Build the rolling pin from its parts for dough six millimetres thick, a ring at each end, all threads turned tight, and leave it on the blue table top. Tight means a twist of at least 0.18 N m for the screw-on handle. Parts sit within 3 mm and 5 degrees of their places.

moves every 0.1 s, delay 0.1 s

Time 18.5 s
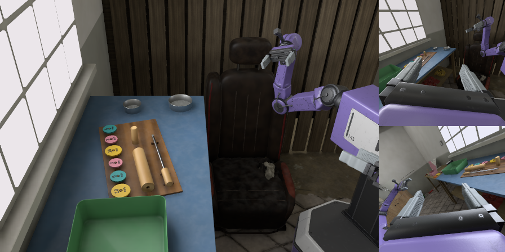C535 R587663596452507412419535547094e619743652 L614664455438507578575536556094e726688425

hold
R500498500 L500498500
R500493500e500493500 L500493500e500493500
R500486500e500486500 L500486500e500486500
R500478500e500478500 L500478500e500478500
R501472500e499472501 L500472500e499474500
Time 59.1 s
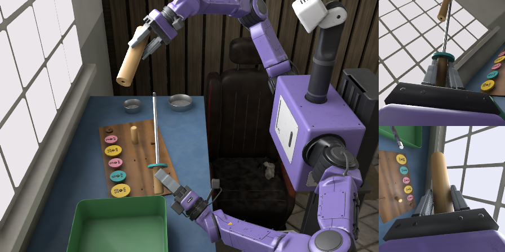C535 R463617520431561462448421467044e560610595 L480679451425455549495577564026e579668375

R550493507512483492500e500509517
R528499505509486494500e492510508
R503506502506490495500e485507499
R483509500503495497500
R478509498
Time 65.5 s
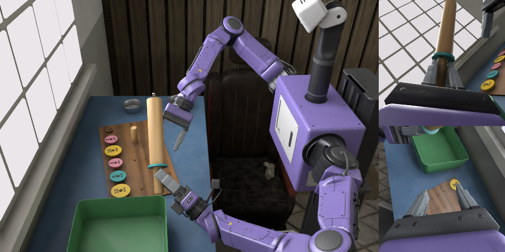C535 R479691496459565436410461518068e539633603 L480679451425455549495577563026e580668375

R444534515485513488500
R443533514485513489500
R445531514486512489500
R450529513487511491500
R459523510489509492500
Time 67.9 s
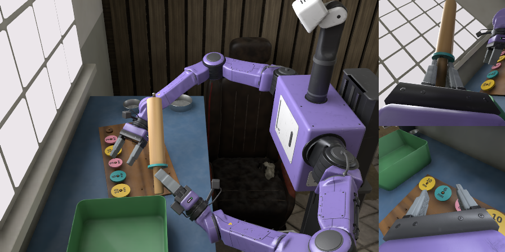C535 R441715505456553428415500552068e527667600 L480679451425455549495577563026e579668375

R499505497
R498511493
R496518489
R495521486500500501500
R493523486
R493521487
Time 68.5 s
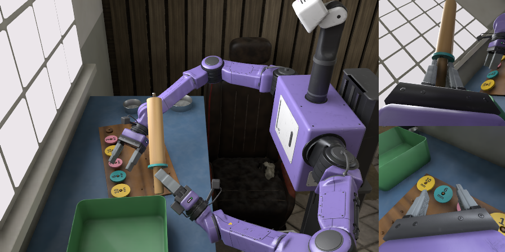C535 R440720502456553428415500552068e525671596 L480679451425455549495577563026e579668375

R494516490
R496512492
R498507495
hold
hold
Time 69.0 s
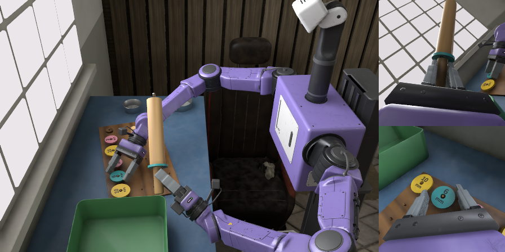C535 R437727498455553428415500552068e523676590 L480679451425455549495577563026e579668375

hold
R500499500500500500460
R500499500500500500460
R500499500500500500460
R501500501500500500490
R501500501500500500490
R501500500500500500490
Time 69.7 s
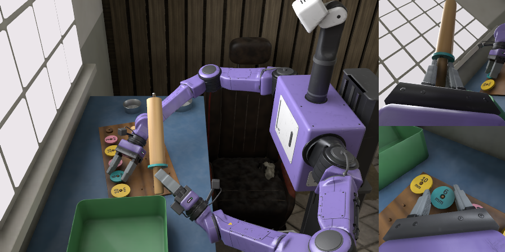C535 R437727497455553428415500552056e523676590 L480679451425455549495577563026e579668375

Re501506501
R500495500
R500487501
R503475502499501499500
R509464503498504498500
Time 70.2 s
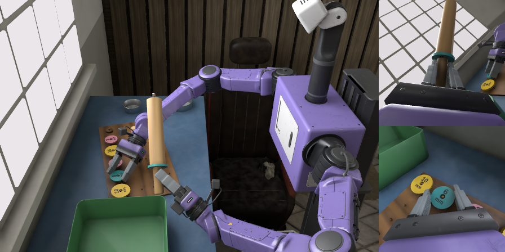C535 R437726497455553428415500552056e523677591 L480679451425455549495577563026e580669375

R517457507496508496500
R526453510493513494500e513448525
R532454514491516491500
R535455515489517490500e523444524
R535457514489517490500e525461525
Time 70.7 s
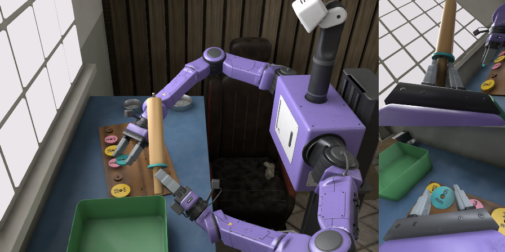C535 R445708501449551431423509563056e527658599 L480679451425455549495577563026e579668375

R536456513489517490500
R535454513489518491500
R534452512489518491500
R532453509489518491500
R530453506489518490500
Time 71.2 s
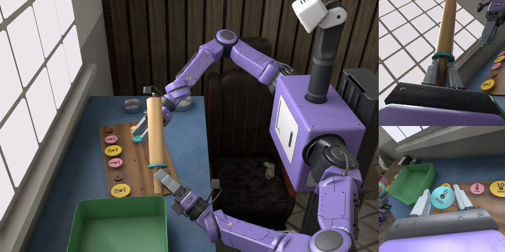C535 R460688507439548437445531578056e539647612 L480679451425455549495577563026e579668375

R529453503490519490500
R527453501490519490500
R526453499490519490500
R524454496489518490500
R522454494489518490500
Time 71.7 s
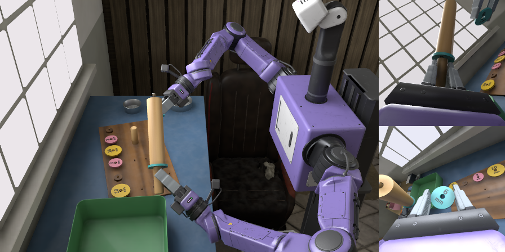C535 R473668509430548448474551582056e545640615 L480679451425455549495577563026e579668375

R520454491489518490500
R519454490490518490500
R519454488490518491500
R518456489490518491500
R517460489490516492500
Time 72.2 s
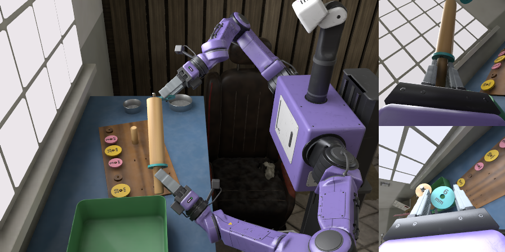C535 R482647505425552460506565575056e547628607 L480679451425455549495577563026e579668375

R515466491492514493500
R511474493494511495500
R508481496496507496500
R504490498
hold
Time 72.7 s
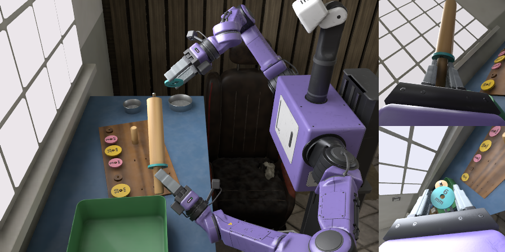C535 R488633501423556470527572564056e550619598 L480679451425455549495577563026e579668375

hold
hold
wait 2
R501501501
hold
hold
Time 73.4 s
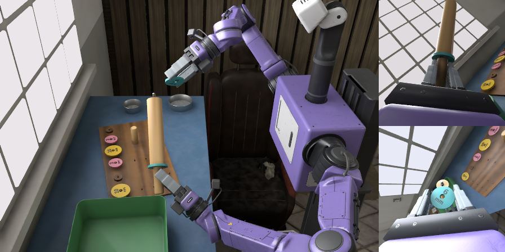C535 R488632501423557470528572563056e550618598 L480679451425455549495577563026e580668375

hold
hold
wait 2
R494501501
R488503502
R479505503
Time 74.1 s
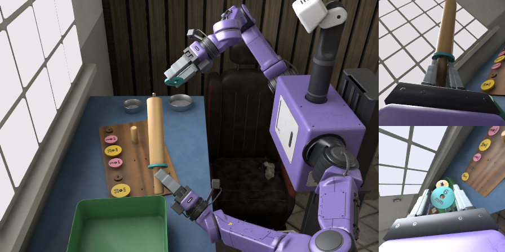C535 R487633501423557470528572563056e550619598 L480679451425455549495577563026e580668375

R473507503
R469507503499501501500
R469508503
R476509499
R485511494500500500500
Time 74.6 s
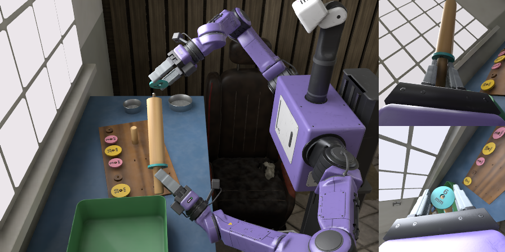C535 R475636502423556470528573563056e545622597 L480679451425455549495577563026e580668375

R494510491
R499508491
R501506492
R502505493
R502505493
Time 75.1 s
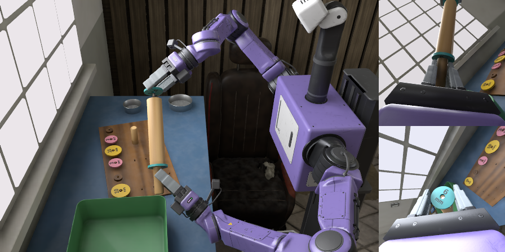C535 R472640499423556470528572563056e543623594 L480679451425455549495577563026e580668375

R502506492
R501507491
R501507492
R501505495
hold
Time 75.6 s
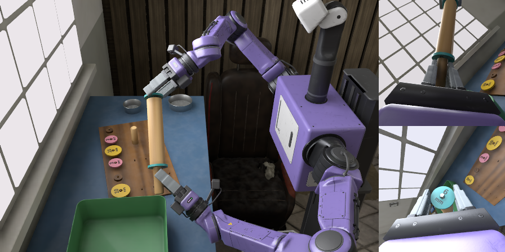C535 R473643495423556470528572563056e541623591 L480679451425455549495577563026e580668375

hold
hold
R501499500500500500512
hold
hold
hold
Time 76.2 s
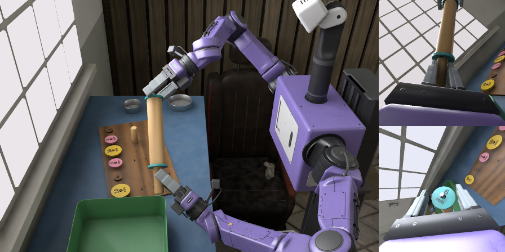C535 R473643495423556470528572563068e541623591 L480679451425455549495577563026e580668375

R502499501
R509496501
R519492501500499500500
R531488503502497500500
R536489507504493499500
R522499517510484498500
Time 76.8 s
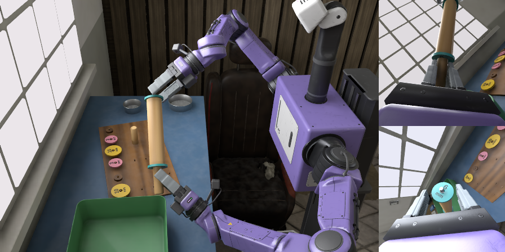C535 R478641495423556469528572564068e543621592 L480679451425455549495577563026e580668375

R501513525515476496500
R483524531518470496500
R476528533519469495500
R476529533519468496500
R478529533519468496500
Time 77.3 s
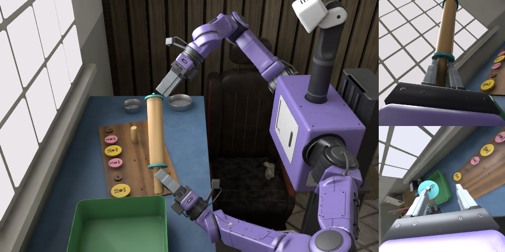C535 R479646506439567459505555583068e544628604 L480679451425455549495577563026e580668375

R478532534519468496500
R477535535519468496500
R477539535520468496500
R477542535520468496500
R478545536520468496500
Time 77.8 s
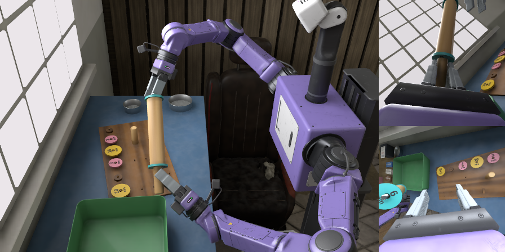C535 R468661521465583457465530588068e540636607 L480679451425455549495577563026e580668375

R478547536519468496500
R477550537519468496500
R477552537519469497500
R476553537519469497500
R477552536519470497500
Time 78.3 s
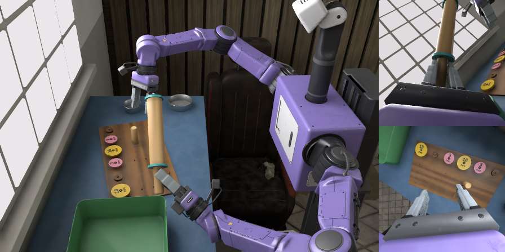C535 R458683537488596473427510567068e533640599 L480679451425455549495577563026e580668375

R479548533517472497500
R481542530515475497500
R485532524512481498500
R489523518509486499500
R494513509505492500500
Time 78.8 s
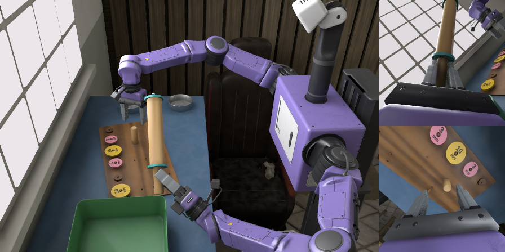C535 R448703551500600495406502534068e526647587 L480679451425455549495577563026e580668375

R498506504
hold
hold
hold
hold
